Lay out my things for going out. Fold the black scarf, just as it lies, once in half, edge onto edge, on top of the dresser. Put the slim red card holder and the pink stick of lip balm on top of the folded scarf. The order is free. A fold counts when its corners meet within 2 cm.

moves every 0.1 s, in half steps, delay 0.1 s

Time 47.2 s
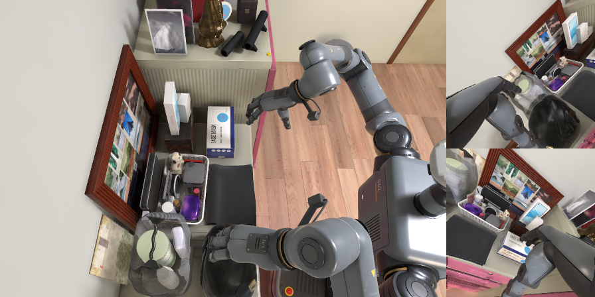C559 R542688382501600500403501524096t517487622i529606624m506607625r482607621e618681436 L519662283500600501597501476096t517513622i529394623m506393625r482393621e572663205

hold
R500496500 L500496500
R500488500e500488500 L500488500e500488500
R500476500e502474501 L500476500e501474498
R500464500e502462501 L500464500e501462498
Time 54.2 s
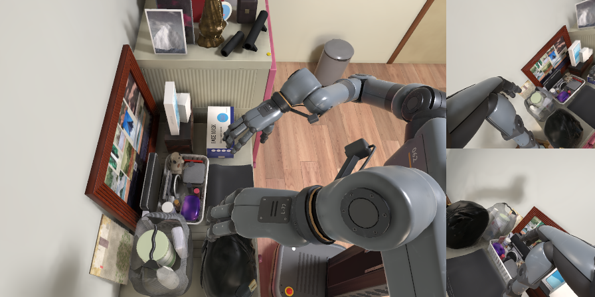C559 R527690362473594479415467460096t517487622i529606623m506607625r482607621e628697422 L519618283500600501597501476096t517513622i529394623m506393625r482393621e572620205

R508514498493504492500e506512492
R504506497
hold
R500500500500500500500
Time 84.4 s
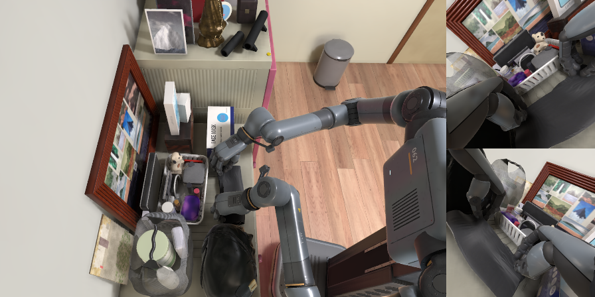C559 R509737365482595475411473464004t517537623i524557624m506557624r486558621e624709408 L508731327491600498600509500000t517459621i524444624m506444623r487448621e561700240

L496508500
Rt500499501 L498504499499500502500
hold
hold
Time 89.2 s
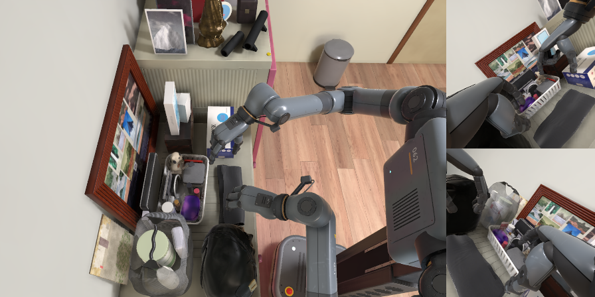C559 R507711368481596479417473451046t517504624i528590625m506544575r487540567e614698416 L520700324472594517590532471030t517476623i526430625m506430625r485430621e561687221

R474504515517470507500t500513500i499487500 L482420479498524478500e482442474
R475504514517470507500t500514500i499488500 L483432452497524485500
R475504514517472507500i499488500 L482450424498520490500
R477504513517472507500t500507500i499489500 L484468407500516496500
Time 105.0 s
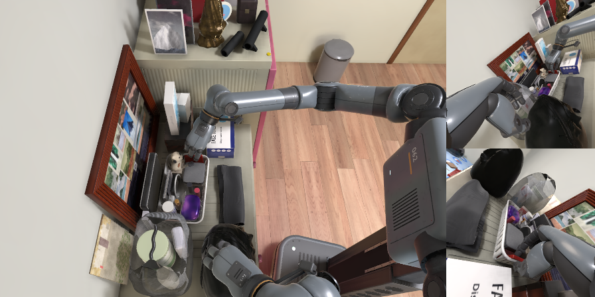C559 R486729377476597497455486412000t516535623i524558624m506544568r487541560e593689409 L511677280493598520577519439030t517476623i526430625m506430625r485430621e589669192

R501490503t502507498m500500497r500501498
R501490503m500501498
Rm500501498r500501499
hold
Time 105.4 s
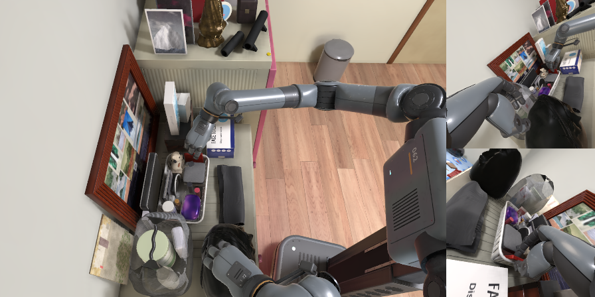C559 R486726377476597497455486412000t516537622i524557624m506544564r487542557e593688410 L511677279493598520577519439030t517476623i526430625m506430625r485430621e589669192

hold
R501488503
R504474502
R507458499
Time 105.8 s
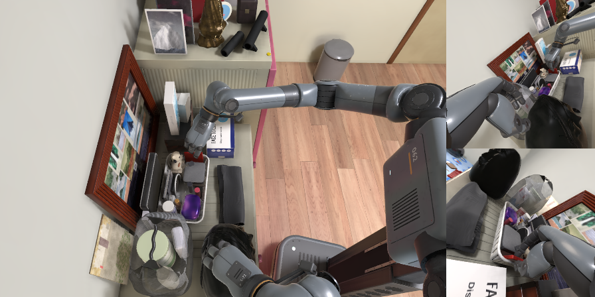C559 R486725378475597497455486412000t516537622i524557624m506545563r486543557e593688410 L511677280493598520577519439030t517476623i526430625m506430625r485430621e589669192

R512448495
R512450495
R510462494
R506480497
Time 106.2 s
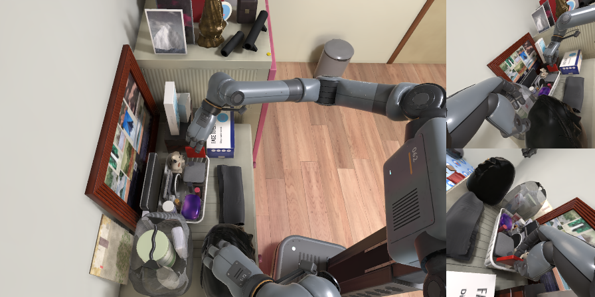C559 R488714377475597497455486412000t516538622i524556624m506545563r486543557e593685413 L511677280493598520577519439030t517476623i526430625m506430625r485430621e589669192

hold
R500500500
hold
hold
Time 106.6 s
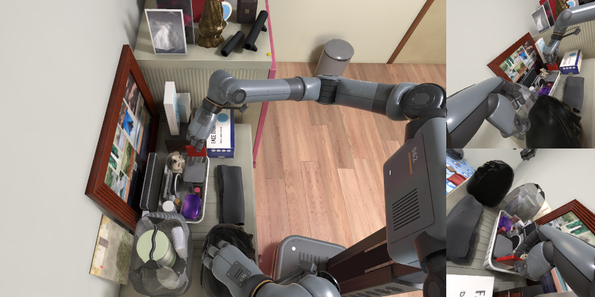C559 R488713377476597497455486412000t516538622i524556624m506545563r486543557e593685413 L511677280493598520577519439030t517476623i526430625m506430625r485430621e589669192

Re501478519
Re503456533
Re503446533
Re500442530
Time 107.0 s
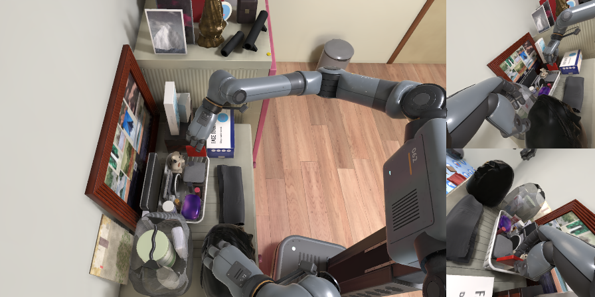C559 R488713376475597497455486412000t516538622i524556624m506545563r486543557e594678418 L511677279493598520577519439030t517476623i526430625m506430625r485430621e589669192

Re502444526
Re498442521
R503500499497504501500e506454519
R509502496495512504500e519480519
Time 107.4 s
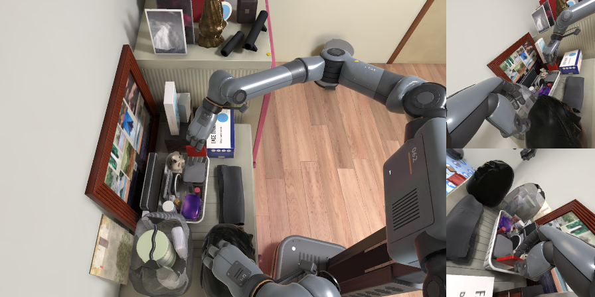C559 R488713377475597497455486412000t516538622i524556624m506545563r486543557e594668422 L511677280493598520577519439030t517476623i526430625m506430625r485430621e589669192

R518506492492520507500e535498523
R524506490490526510500
R527506487488530514500
R528506486486530513500
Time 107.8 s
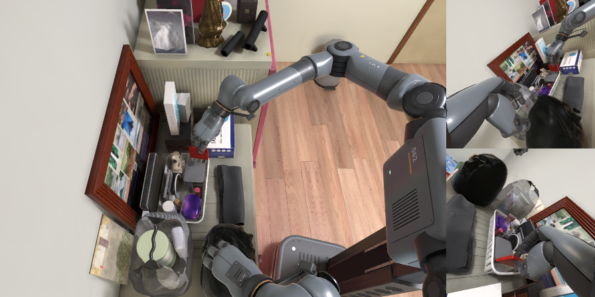C559 R492714374467594496440476423000t516538622i524556624m506545563r486543557e603666428 L511677280493598520577519439030t517476623i526430625m506430625r485430621e589669192

R527506483486530513500
R526506482486530513500
R524506481485532515500
R525504484485532515500
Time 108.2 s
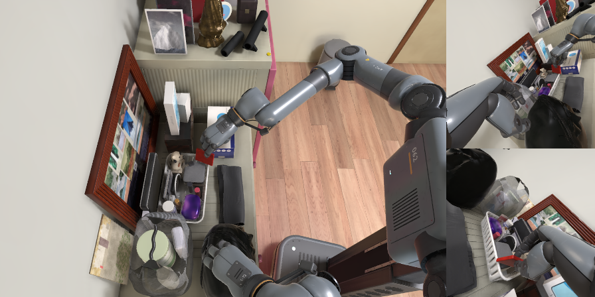C559 R498715371458590495428463441000t516538622i524556624m506545563r486543557e613678429 L511677280493598520577519439030t517476623i526430625m506430625r485430621e589669192

R526504485486532513500
R525506486488534514500
R524506485488534514500
R524506485488534514500
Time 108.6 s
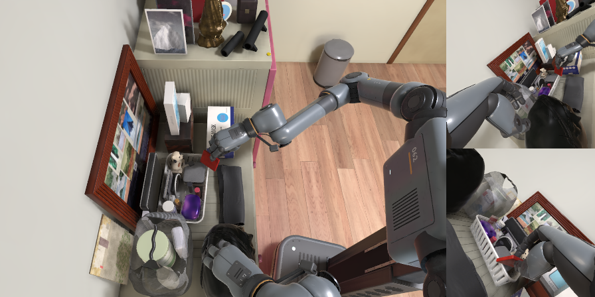C559 R502716368449586497421452461000t516538622i524556624m506545563r486543557e622694423 L511677280493598520577518439030t517476623i526430625m506430625r485430621e589669192

R524506485488534514500
R524506485488532514500e546576411
R524506485488532514500e544564406
R524506485488532514500e544556397
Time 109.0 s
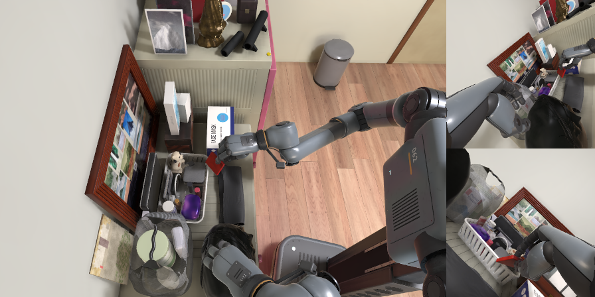C559 R508717365440580503420441488000t516538622i524556624m506545563r486543557e635715401 L511677280493598520577518439030t517476623i526430625m506430625r485430621e589669192

R525506484488532514500e543546389
R525506484489534512500t502506499i499492497e539534394
R524506485489532512500e532522415
R524510485488532514500e528512435
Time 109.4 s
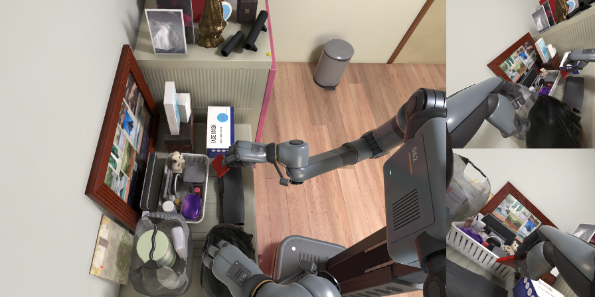C559 R513719362435575511426434513000t516537622i524556624m506545563r486543557e644723379 L511677279493598520577519439030t517476623i526430625m506430625r485430621e589669192

R523516487490532515500e524506456
R522524489491530518500e518500475
R520532493492528519500e511498497
R517540493495524518500e499498515
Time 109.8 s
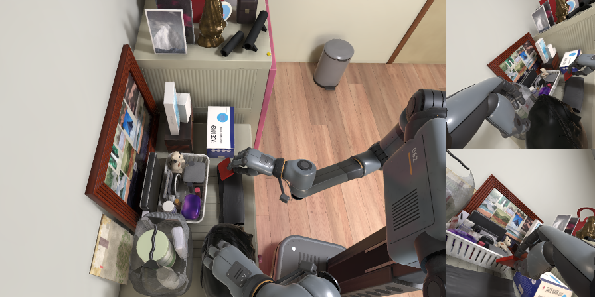C559 R518722360430569520438428531000t516537623i524556624m506545563r486543557e647724373 L511677279493598520577519439030t517476623i526430625m506430625r485430621e589669192

R513542498497518514500e492498523 L500500500
R504534500500508509500
R500522500
R500512500
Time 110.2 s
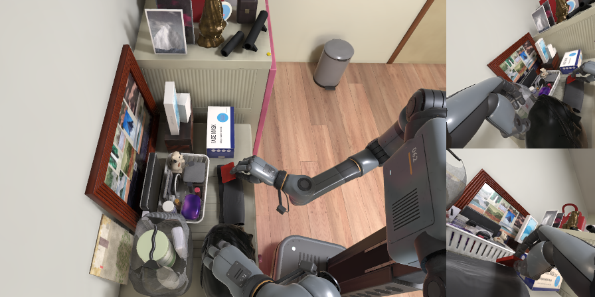C559 R520730359427563527448423538000t516537623i524556624m506545563r486543557e647723377 L511677279493598520577519439030t517476623i526430625m506430625r485430621e589669192

hold
hold
hold
hold
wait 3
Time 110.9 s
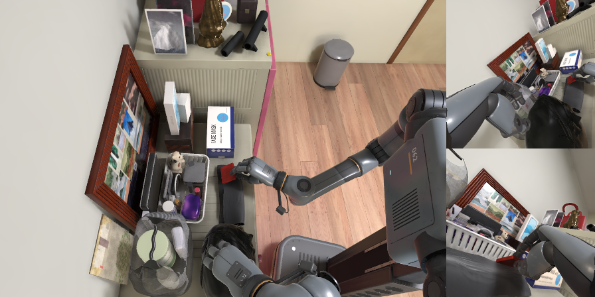C559 R520731359427563526448424538000t516537623i524556624m506545563r486543557e647723377 L511677279493598520577519439030t517476623i526430625m506430625r485430621e589669192

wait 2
R502500501
R502502501t501503499i500496499
R504504500t500499500i500501500
R507504499
R512500499t500499500i500501500
R515498501i500499500
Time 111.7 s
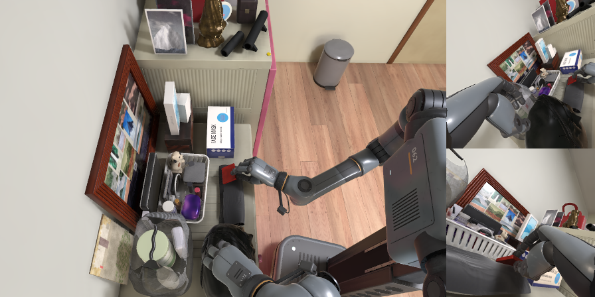C559 R521731359427563526448424538000t516536623i524558624m506545563r486543557e648723377 L511677279493598520577519439030t517476623i526430625m506430625r485430621e589669192

R520498501t500499500i500501500
R517498502t500496500i500504500
R511498501500502500500
Ri500502500
